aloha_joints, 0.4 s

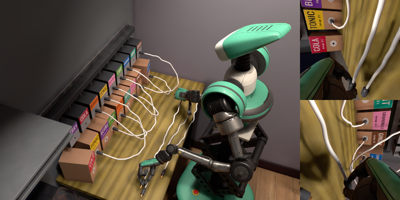R joints 5 10 -52 119 -50 -101 8, 360 -101 80, 11 -73 -68, 97 22 -7, 2, tips 15 35 124, 16 61 126, 6 44 64, -9 40 57, -21 41 52. L joints -43 21 25 129 -19 -57 6, 254 529 49, -16 73 -67, -98 -18 3, 3, tips 15 -33 124, 16 -60 125, 7 -43 65, -10 -41 57, -22 -41 52. Torso joints 274. Base. Camera -153 1120 1264, 39 -62 -68, -85 -53 0
[-0.744, 0.373, 0.430, 2.254, -0.337, -0.997, 0.109, 0.04, 0.015, -0.033, 0.124, 0.016, -0.060, 0.125, 0.007, -0.043, 0.065, -0.010, -0.041, 0.057, -0.022, -0.041, 0.052, 0.086, 0.172, -0.908, 2.073, -0.866, -1.756, 0.133, 0.02, 0.015, 0.035, 0.124, 0.016, 0.061, 0.126, 0.006, 0.044, 0.064, -0.009, 0.040, 0.057, -0.021, 0.041, 0.052, 0.274, 0.000, 0.000, 0.000]

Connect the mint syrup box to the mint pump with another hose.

[-0.688, 0.323, 0.321, 2.317, -0.433, -1.212, 0.107, 0.00, 0.017, -0.051, 0.118, 0.019, -0.043, 0.119, 0.007, -0.044, 0.063, -0.010, -0.041, 0.057, -0.021, -0.041, 0.052, 0.127, 0.278, -0.817, 2.270, -0.603, -1.745, -0.218, 0.00, 0.018, 0.054, 0.117, 0.019, 0.040, 0.118, 0.006, 0.045, 0.062, -0.010, 0.041, 0.056, -0.021, 0.042, 0.051, 0.275, 0.000, 0.000, 0.000]
